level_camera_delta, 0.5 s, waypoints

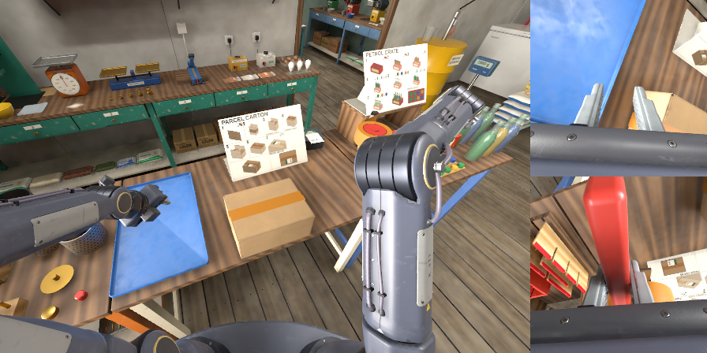R 406 432 531, -6 92 39, -99 0 -16, 22. L -319 529 397, 1 82 57, 70 -41 58, 35. Base. Head 0 45. Camera 1594, 0 71 71, 100 0 0

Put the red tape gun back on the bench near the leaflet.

R500498500501500500478 L500500500 B553356604
